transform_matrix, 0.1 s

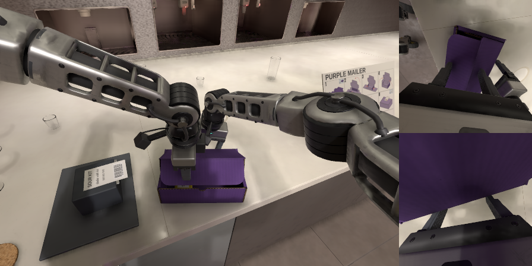R 602 -20 63, 12 19 -97, -1 98 19, 90. L 453 27 150, 25 0 -97, 97 0 25, 61. Base. Head -1 38. Camera 126 -1 509, 79 -1 -62, -2 -100 0
right matrix: -0.993 -0.011 0.119 0.602 0.012 0.982 0.191 -0.020 -0.119 0.191 -0.974 0.063; gripper: 0.090
left matrix: -0.003 0.969 0.247 0.453 1.000 0.002 0.005 0.027 0.004 0.247 -0.969 0.150; gripper: 0.061
base: 0.000 0.000 0.000
head: -0.016 0.667

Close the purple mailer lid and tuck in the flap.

right matrix: -0.993 -0.007 0.119 0.602 0.017 0.981 0.194 -0.020 -0.118 0.194 -0.974 0.062
left matrix: -0.004 0.919 0.395 0.454 1.000 0.003 0.001 0.027 0.000 0.395 -0.919 0.142; gripper: 0.056
